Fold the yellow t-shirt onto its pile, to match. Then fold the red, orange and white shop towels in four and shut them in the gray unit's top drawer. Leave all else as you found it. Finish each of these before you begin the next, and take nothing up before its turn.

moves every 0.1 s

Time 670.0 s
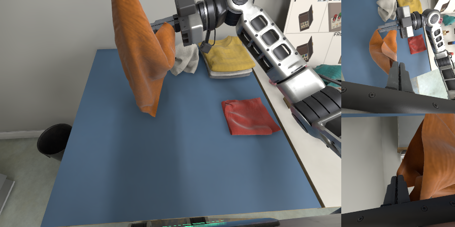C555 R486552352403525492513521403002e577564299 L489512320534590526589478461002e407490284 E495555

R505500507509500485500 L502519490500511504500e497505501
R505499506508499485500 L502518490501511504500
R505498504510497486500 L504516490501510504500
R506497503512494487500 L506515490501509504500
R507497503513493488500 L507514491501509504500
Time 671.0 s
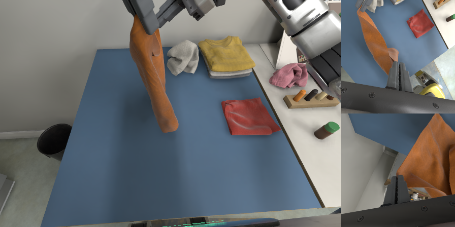C555 R493549356427568497546546424002e577544309 L495529310527594519572493431002e410494289 E495555

R507496503513492488500 L508513490501509504500
R506495504513492488500 L508513490501510504500
R506496504513493488500 L507514491501509504500e508500504
R507495504512492488500 L507514492501509504500e508499503
R508496502510490489500 L508510493501509503500
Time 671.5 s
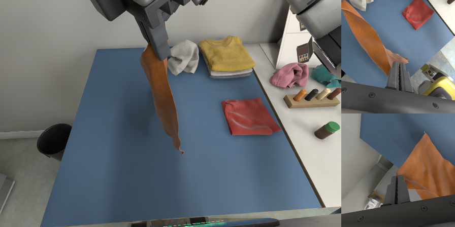C555 R497546358444583505567549444002e575535312 L499536305523596517560500420002e415494292 E495555

R508497500509488490500 L509507494501509503500
R507498499508486490500 L509505494501508503500
R508497499508486490500 L509505495500508503500
R508497499508486490500e499486501 L509506495500508502500
R508497500508486491500 L510506495500508502500
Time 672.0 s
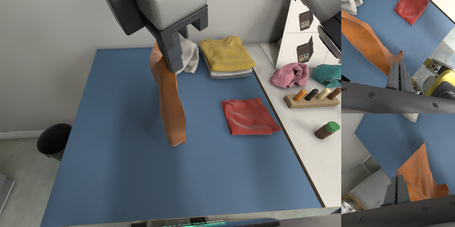C555 R501545358458591506586541470002e573529313 L504539302520597514547503412002e421495294 E495555

R508497500508486491500 L510506494501508503500
R508498500508486490500 L509506495501508503500
R508497500508486490500 L509506495501508502500
R507497500508486490500 L509505495500509502500
R508496500508486490500 L509505495500509503500
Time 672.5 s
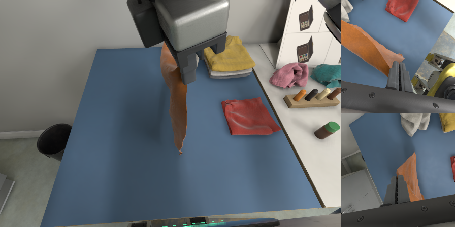C555 R505544358473596511596527500002e572523313 L509542299518598512533506406002e427496297 E495555

R507496500507487491500 L508505495500508503500
R505498500504492494500 L505504497
hold
R500500500500500500500
hold
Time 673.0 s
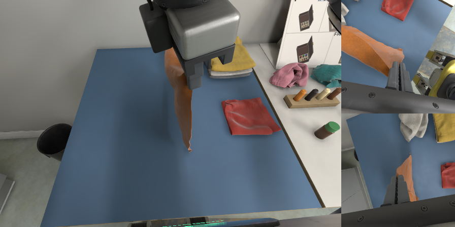C555 R507543358479597514597520510002e572521313 L511543298516598511528507404002e430496298 E495555

hold
hold
hold
R505501501 L506500500
R511501503 L512500500
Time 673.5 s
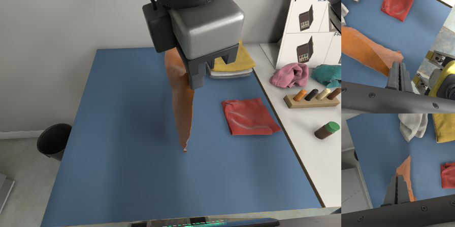C555 R508543358478597514597520510002e572521313 L512543298516598511528506404002e431496298 E495555

R514501504500500499500 L515501500
R514501504 L514501501
R513500504 L513501500e513495500
R513501503500500499500 L513501500e512496500
R510503502 L510503500
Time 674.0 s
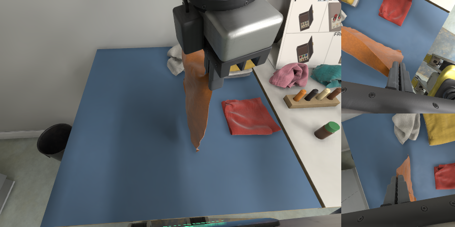C555 R515543360480597514598519510002e576522312 L519544298516598511528507404002e438495299 E495555

R506506501 L506506501
R504507502 L504507501500501501500
R504507501 L504507500
R504507501 L504507500
R502508500 L502507500
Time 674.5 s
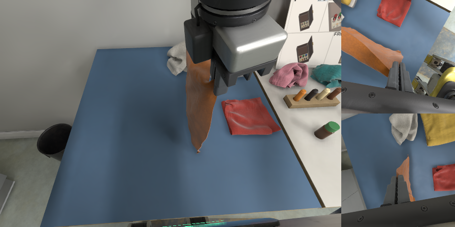C555 R517547361480597514598519510002e579524311 L522547298515598511527507404002e441496300 E495555

R496510500 L496509500500499501500
R490512499501500501500 L490512499
R486513499 L487513499500500501500
R486513499500500501500 L486514499
R486513499 L486513499500500501500
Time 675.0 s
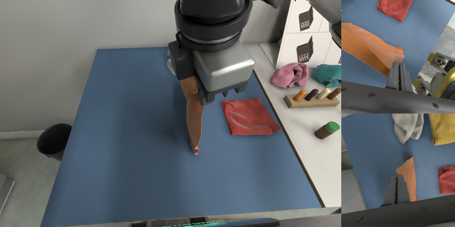C555 R512553360479597514597520510002e577527312 L516554298514598511527507404002e438499300 E495555

R486513499 L486513499
R484514499500500501500 L483514499500500501500
R481515499 L481515498500500502500e484505499
R480516498500500501500 L480516498e483504498
R479516498501499502500 L480516498e482505497
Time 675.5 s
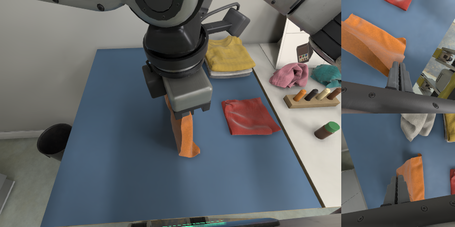C555 R502562359477596514597521510002e572531313 L507562297512599512527508404002e430502300 E495555

R480516498 L479516499500500501500
R479516499501500501500 L479516499499500502500
R479515499501500501500 L479515499
R480515498501500502500 L480515498500500501500
R481514498e488504501 L481515498500500501500
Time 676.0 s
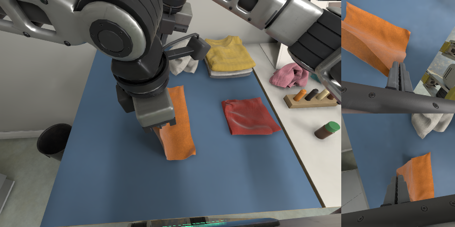C555 R491570358475595516596524511002e565536313 L496570296510599511528508404002e420507298 E495555

R482514499500500501500e489503500 L482514499500500502500
R482512499 L482512499
R483513499500500501500 L483512498500500501500
R483513499501499502500 L483513499500500501500
R483513499 L483513499500500502500
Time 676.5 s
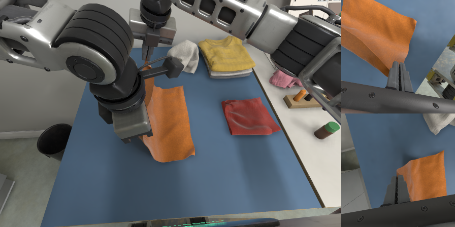C555 R482577358472595516596526512002e559538313 L486577296507599511527509404002e412511296 E495555

R483513498501500501500 L482513499
R483512498501500501500 L483512498500500501500
R486509499501500502500 L486509498500500501500
R489506499 L489506499
R491504500 L490504499500500501500
